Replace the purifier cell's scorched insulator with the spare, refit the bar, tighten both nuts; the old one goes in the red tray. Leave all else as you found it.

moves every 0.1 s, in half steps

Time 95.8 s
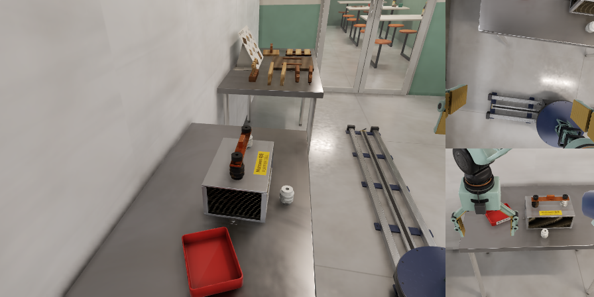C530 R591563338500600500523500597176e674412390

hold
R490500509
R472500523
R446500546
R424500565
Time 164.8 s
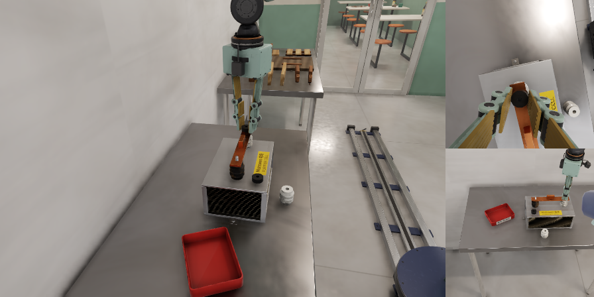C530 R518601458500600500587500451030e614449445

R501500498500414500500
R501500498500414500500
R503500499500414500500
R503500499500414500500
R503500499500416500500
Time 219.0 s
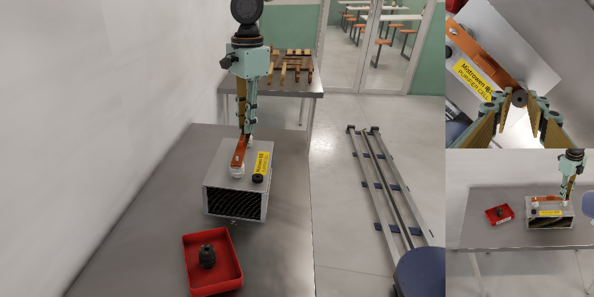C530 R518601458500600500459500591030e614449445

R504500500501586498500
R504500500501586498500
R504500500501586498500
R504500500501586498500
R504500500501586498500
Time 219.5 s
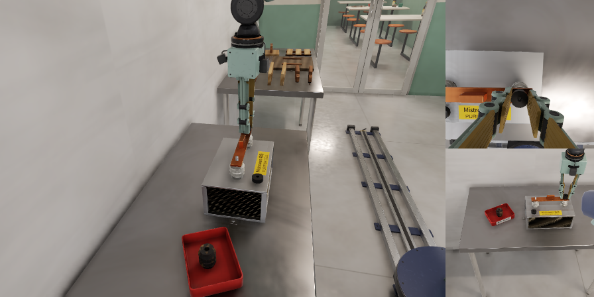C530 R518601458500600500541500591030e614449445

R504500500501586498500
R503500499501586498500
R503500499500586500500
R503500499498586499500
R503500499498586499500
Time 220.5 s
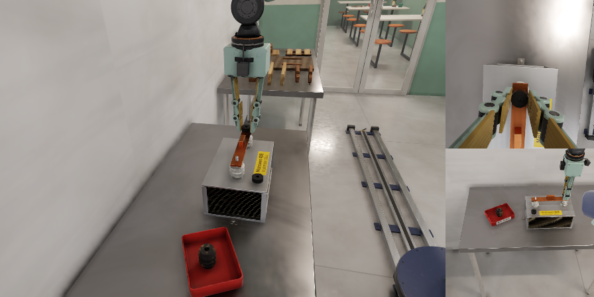C530 R518601458500600500593500462030e614449445

R501500498500586500500
R501500498500584500500
R501500498500562500500
R501500498500528500500
hold
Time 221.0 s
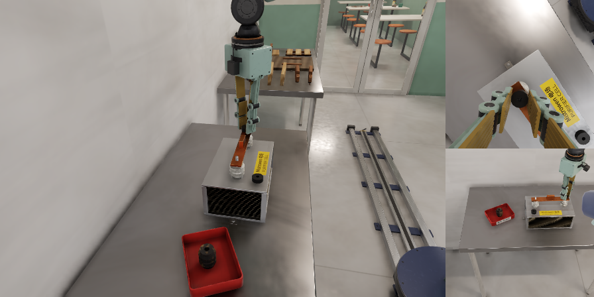C530 R518601458500600500556500417029e614449445

hold
R501500498500502500513
hold
R501500498500486500500
R499500502500466500500
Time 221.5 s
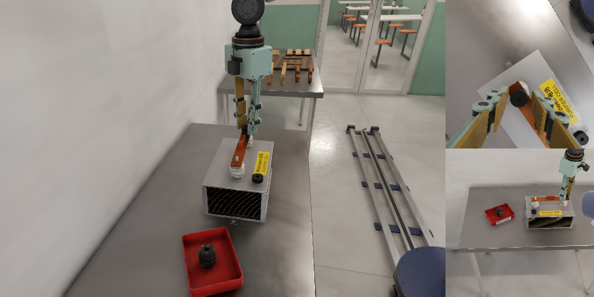C530 R518601458500600500561500421043e614449445

R499500502498442499500
R500500500498426499500
R500500500500416500500
R500500500500412500500
R500500500500412500500
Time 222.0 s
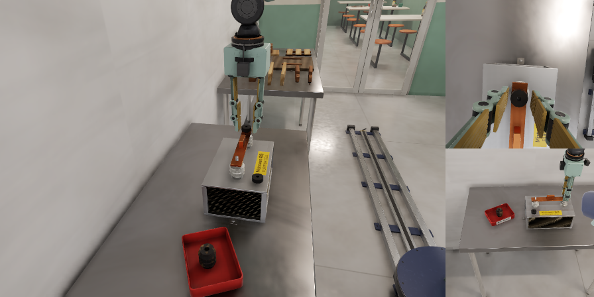C530 R518601458500600500598500478043e614449445

R500500500500414500500
R500498500500414500500
R500500500500412500500
R500500500500414500500
R500500500500414500500
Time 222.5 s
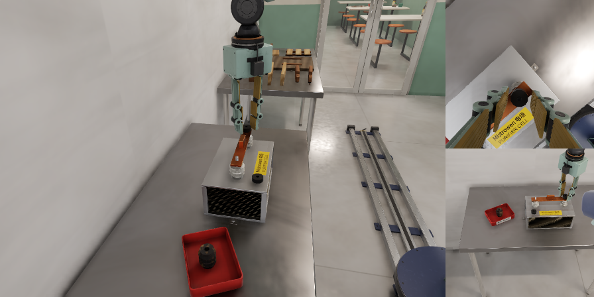C530 R518601458500600500585500552043e614449445

R500500500500414500500
R500502500500412500500
R500500500500412500500
R500498500500412500500
R500500500500414500500
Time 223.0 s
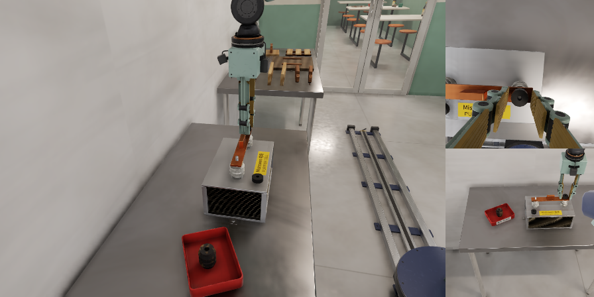C530 R518601458500600500523500597043e614449445

R500500500500414500500
R500500500500414500500
R500500500500414500500
R500500500500414500500
R500500500500414500500
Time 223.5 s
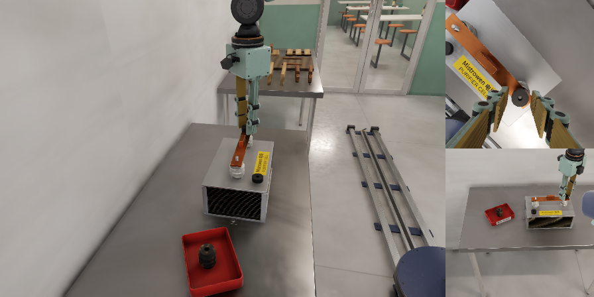C530 R518601458500600500455500589043e614449445

R500500500500414500500
R500500500500412500500
R500500500500412500500
R500500500500414500500
R500500500500414500500
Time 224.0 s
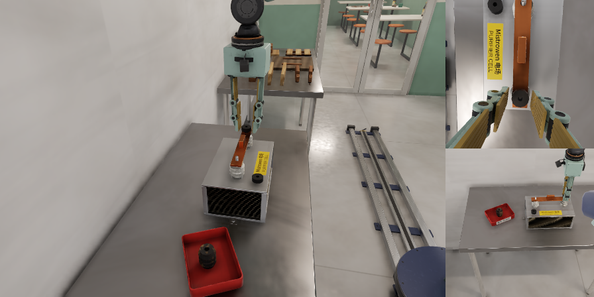C530 R518601458500600500403500525043e614449445

R500500500500414500500
R500500500500414500500
R500500500500414500500
R500500500500414500500
R500500500500412500500
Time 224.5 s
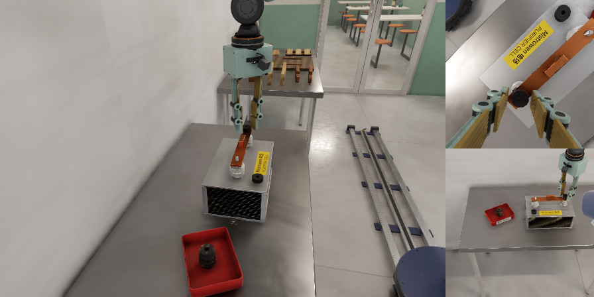C530 R518601458500600500413500450043e614449445

R500500500500412500500
R500500500500414500500
R500500500500432500476
R500500500500462500500
R500500500500506500500
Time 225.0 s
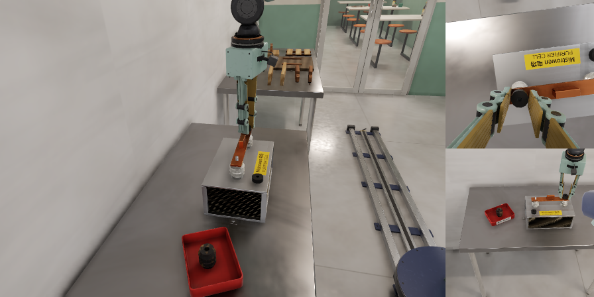C530 R518601458500600500453500412031e614449445

R500500500500550500500
R500500500500578500500
R500500500500586500500
R502500501500586500500
R502500501500586500500
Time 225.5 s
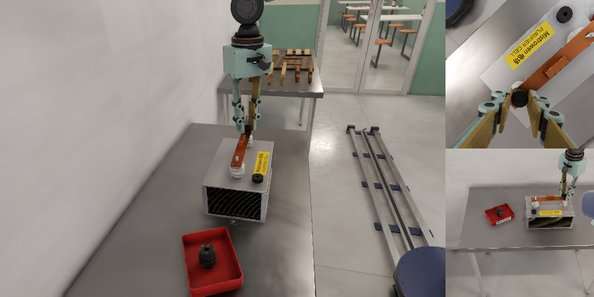C530 R518601458500600500408500462030e614449445

R502500501500586500500
R502500501500586500500
R502500501500586500500
R502500501500586500500
R502500501500586500500
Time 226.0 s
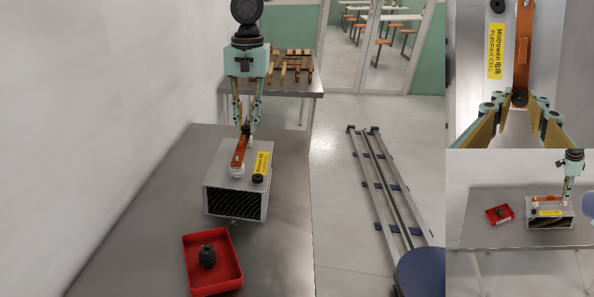C530 R518601458500600500407500537030e614449445

R502500501500586500500
R502500501500586500500
R504500501500586500500
R504500501500584500500
R504500501501584498500
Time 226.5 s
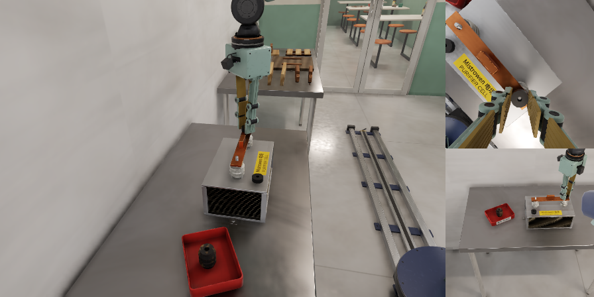C530 R518601458499600500458500591030e614449445

R503500499501586498500
R503500499501586498500
R504500500500586500500
R504500500501586498500
R504500500501586498500
